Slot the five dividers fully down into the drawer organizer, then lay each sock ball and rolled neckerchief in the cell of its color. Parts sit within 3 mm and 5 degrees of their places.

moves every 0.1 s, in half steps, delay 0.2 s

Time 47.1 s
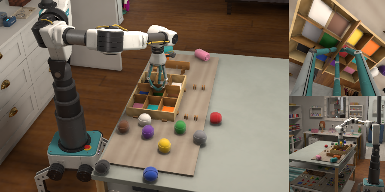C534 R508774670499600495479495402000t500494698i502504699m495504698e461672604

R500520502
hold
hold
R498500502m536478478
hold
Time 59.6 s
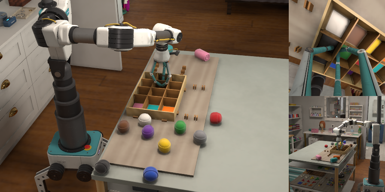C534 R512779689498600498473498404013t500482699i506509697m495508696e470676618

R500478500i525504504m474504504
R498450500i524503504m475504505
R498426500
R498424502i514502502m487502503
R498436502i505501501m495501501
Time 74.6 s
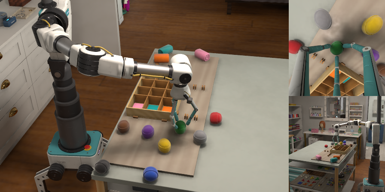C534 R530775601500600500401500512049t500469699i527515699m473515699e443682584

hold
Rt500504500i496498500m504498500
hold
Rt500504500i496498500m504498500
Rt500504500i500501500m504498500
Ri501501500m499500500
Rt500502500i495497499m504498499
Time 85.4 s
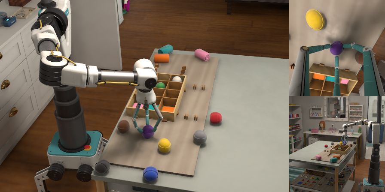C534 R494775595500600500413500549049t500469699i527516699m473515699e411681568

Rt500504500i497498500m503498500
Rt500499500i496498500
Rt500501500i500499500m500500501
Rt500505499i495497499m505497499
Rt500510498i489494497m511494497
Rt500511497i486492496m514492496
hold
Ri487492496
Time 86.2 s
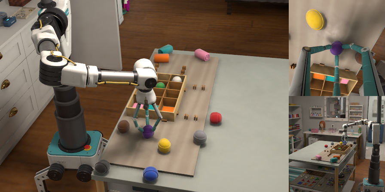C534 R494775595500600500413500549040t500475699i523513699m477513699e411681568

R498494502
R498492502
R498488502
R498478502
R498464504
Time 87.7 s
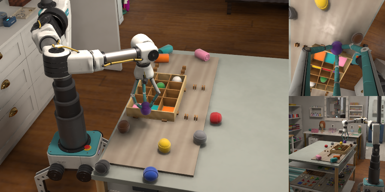C534 R492757617500600500409500542037t500476699i522513699m479513699e417674570

R485496631502486500500
R485496631500486500500
R485500629500486500500e578482553
R485502627500486500500e577482557
R486506611502488500500e566490552
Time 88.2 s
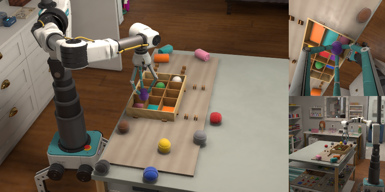C534 R489756644500600500405500532036t500476698i522513699m479513699e432670578

R491512586502492500500e549498538
R494514552
hold
hold
hold
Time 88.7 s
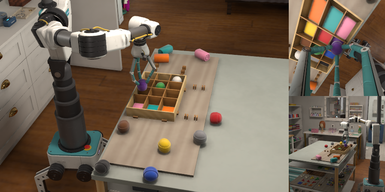C534 R488758665500600500403500525036t500476698i521513699m479513699e447667590

R498498502500498500500
hold
Ri487494496
R498500502
R498512502
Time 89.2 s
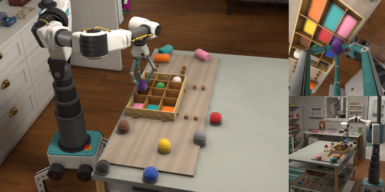C534 R487759667500600500403500524036t500476698i521513699m479513699e447667590

R498530502
R498548502
R500558502
R500558504500500498500
R498548504
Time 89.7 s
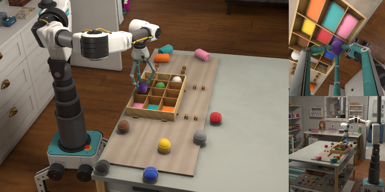C534 R487764667499600500403500524036t500476698i521513699m479513699e448670590

R498530504
R498514502
hold
hold
hold
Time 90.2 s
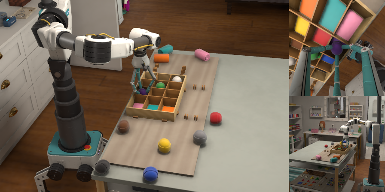C534 R487773667500600500403500524036t500476698i521513699m479513699e450674591

Rt500506499i490495497m509495497
Rt500502499i497498499m503498499
Rt500499500i501500500m499500500
Rt500499500i501501500m499501500
Rt500498500i501501500m499501500
Rt500498500i502501500m498501500
Rt500497500i502501500m498501500
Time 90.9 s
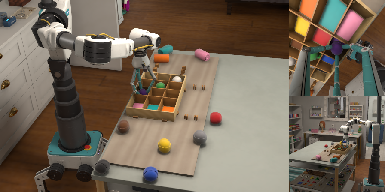C534 R488773667500600500403500524039t500475699i522514699m477513699e450674591

hold
Rm498501500
hold
R498496502t500497500m498502500
R498480502
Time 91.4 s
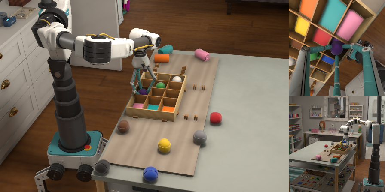C534 R487773667500600500403500524043t500473698i525515699m476514699e450674591

R496462498m497502501
R488446471500504500500
R475444440500510500500t500500501i501500500m499500500
R466456407500514500500t500499501m500499500
R459474388500516500500i502500500e388500424
R456488380500516502500
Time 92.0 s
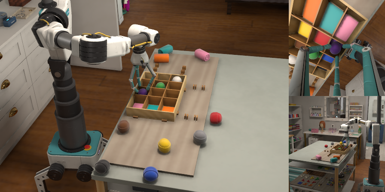C534 R487767664500600500403500525047t500470698i525515699m473516699e444672586

R454494380498516502500
R454498380498518502500
R456498380498518500500
R456500380500518500500
R458500382498516500500
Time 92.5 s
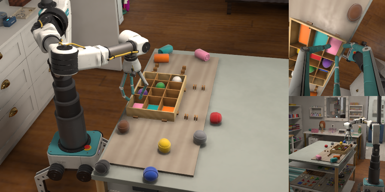C534 R477763637500600500407500537048t500470699i527515699m474515699e419675571

R459508388498516502500
R462514400498514502500
R472526427498510500500
R482532454498506500500
R492524479
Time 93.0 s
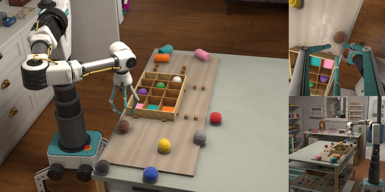C534 R468764612500600501413500549048t500470699i527515699m474515699e394683564

hold
hold
R498498504
hold
hold
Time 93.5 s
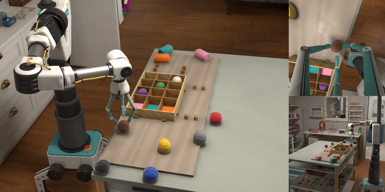C534 R466769605500600500414500551048t500470699i527515699m474515699e388686564

R500510504
R500522504
R500530502
R498530502
R498520502
hold
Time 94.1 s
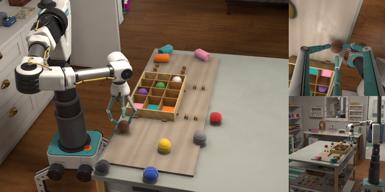C534 R466772606500600500414500551048t500470699i527515699m474515699e389686564

hold
R498498502
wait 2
Rt500504500i496498500m504498500
hold
Rt500504500m504498500
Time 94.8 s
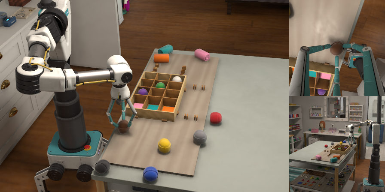C534 R466775605500600500414500551048t500470699i527515699m474515699e389686564

Rt500501500i499500500m501499500
Rt500505498i494496498m507496498
Rt500509498i488493497m512493497
Rt500511497i486492496m514492496
hold
R500496502t500509498
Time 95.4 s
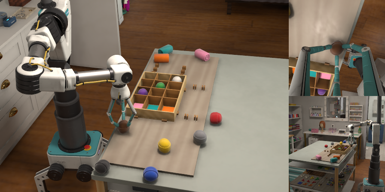C534 R466775605500600500414500551040t500474699i523513699m477513699e389686564

R500494502
R500490502
R498488502
R498476504
R498460504
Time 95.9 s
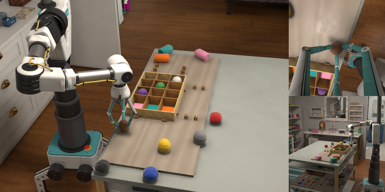C534 R466774605500600500414500551039t500475699i523513699m478513699e389686564

R505434510
R514410521500498500500
R534410545500496500500
R560434571500492500500
R578464593500490500500
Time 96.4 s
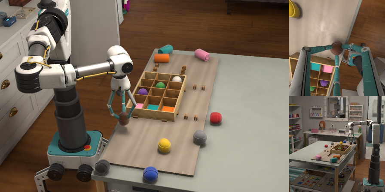C534 R468763607500600500414500550038t500475699i522513699m478513699e390685564

R589486606500488500500e633442538
R591494608500488500500e635444546
R591496608500488500500e632450556
R589496608500488500500e627468563
R589498608500486498500e619474568
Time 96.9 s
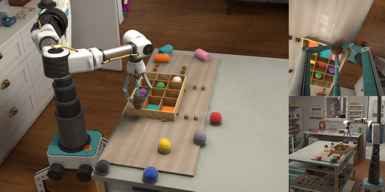C534 R485757627500600500410500543038t500475699i522513699m478513699e415675570

R589496608502486498500
R589498608502488498500
R591498608500488498500
R591498608500488498500
R591498608500488498500
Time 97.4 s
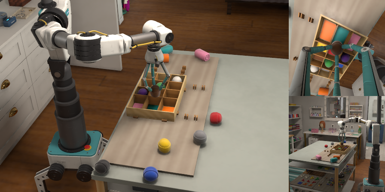C534 R505757650499600500406499535038t500475699i522513699m478513699e442668585

R589500608500488498500
R578504595500488498500e572508595
R558514573
R534514545500494498500m513493495
R514510521
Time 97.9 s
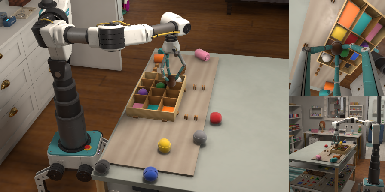C534 R523757670499600500404499527038t500475699i522513699m478513699e463669607

hold
hold
R498498502500500498500
hold
R498500502
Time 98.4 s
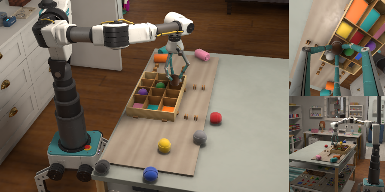C534 R528760675500600500403500524037t500475699i522512699m479513698e466670613

R498512502
R498528502i487494496m512494497
R498548502
R498558502
R498558502
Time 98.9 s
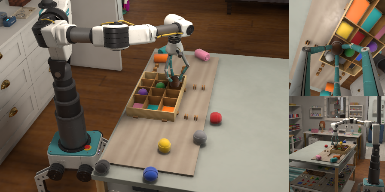C534 R528763675500600500403500524037t500475699i522513699m479513698e467671613

R498548504
R498530502
R498514502
R498502502
hold
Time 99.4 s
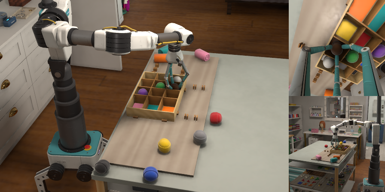C534 R528773675500600500403500524037t500475699i522513699m478513699e468677613

hold
Rt500504499i494497498m506496498
Rt500499500i500500501m500500501
Ri501500500m499501500
Rt500498500i501501500m499501500
Rt500498500i501501499m498501499
Rt500498500i501501500
